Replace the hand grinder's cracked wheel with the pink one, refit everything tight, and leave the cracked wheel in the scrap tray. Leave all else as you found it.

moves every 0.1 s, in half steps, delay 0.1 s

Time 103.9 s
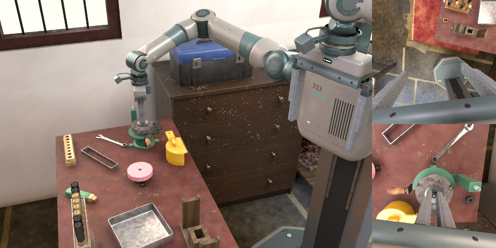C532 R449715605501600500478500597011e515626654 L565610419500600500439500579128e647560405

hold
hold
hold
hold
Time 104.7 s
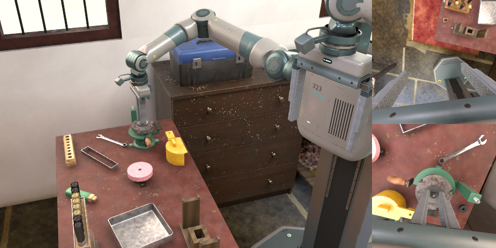C532 R449715605500600500465500594021e515626654 L565610419500600500439500579128e647560405

R502498500500642500500
R502498500500648500500
R504498500500652500500
R504498500500652500500
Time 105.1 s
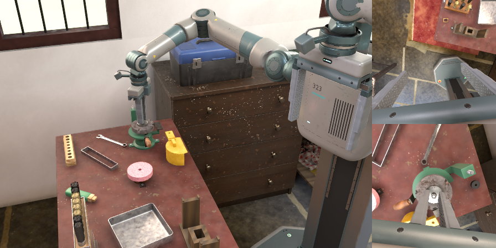C532 R449715605500600500538500592021e515626654 L565610419500600500439500579128e647560405

R504496498500652500500
R502496498500652500500
R502498498500652500500
R502498500500652500500
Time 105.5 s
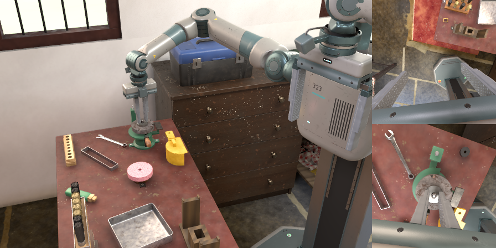C532 R449715605500600500594500534021e515625654 L565610419500600500439500579128e647560405

R502498500500652500500
R502496500500652500500e498508500
R504496500500652500500
R504496500502652500500
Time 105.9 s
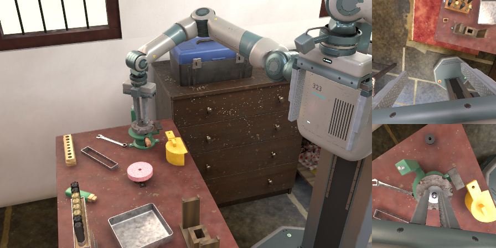C532 R449715605500600500589499454021e515625654 L565610419500600500439500579128e647560405

R504498500502652500500
R502498498500652500500
R502498498500652502500
R502496500500652502500
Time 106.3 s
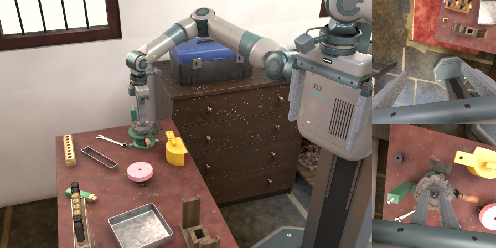C532 R449715605500600500526500404021e515625654 L565610419500600500439500579128e647560405

R504496500500652500500
R504496500500652500500
R504498500500652500500
R502498500500652500500
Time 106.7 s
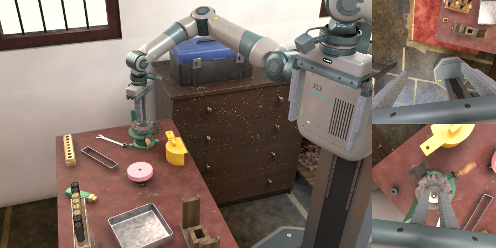C532 R449715605500600500447500415021e515623654 L565610419500600500439500579128e647560405

R502498500500652500500
R502496500500648500500
R502496500500616500500
R504496500500574500479
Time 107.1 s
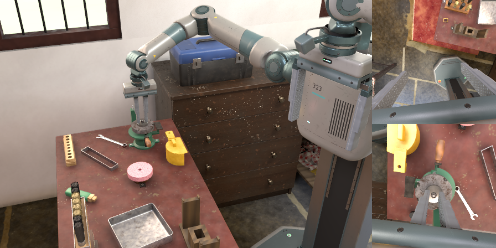C532 R449715605500600500402500480021e515622653 L565610419500600500439500579128e647560405

R504498500
hold
R502498500500470500500
R502498500500422500500
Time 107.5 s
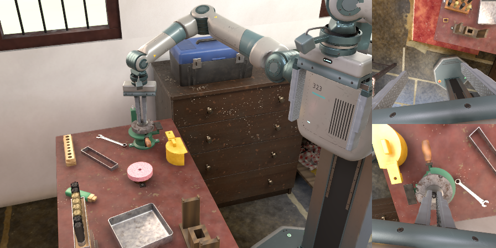C532 R449715605500600500400500502011e515622653 L565610419500600500439500579128e647560405

R502498500500380500500
R502498500500360500500
R502498500500352500500
R502498500500350500500
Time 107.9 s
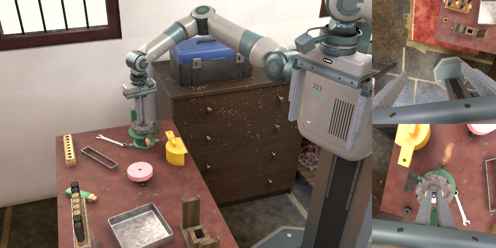C532 R449715605500600500417500445011e515623653 L565610419500600500439500579128e647560405

R502498500500348500500
R502498500500346502500
R502498500500346502500
R502498500500346500500
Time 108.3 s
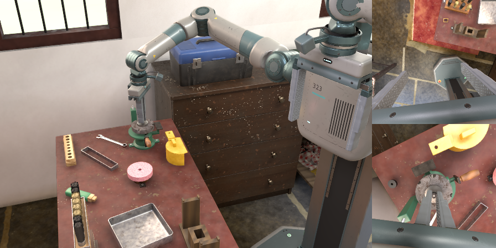C532 R449715605500600500484500401011e514624653 L565610419500600500439500579128e647560405

R502498500500348500500
R502498500500348500500
R502498500500348500500
R502498500500346500500
